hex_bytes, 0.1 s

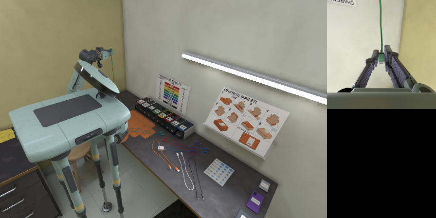R -364 350 1242, 29 12 95, -96 0 29, 15. Base. Camera 1808, 4 55 84, 100 -8 0

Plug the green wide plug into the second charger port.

7FF8138027F68007FEFFF800800800
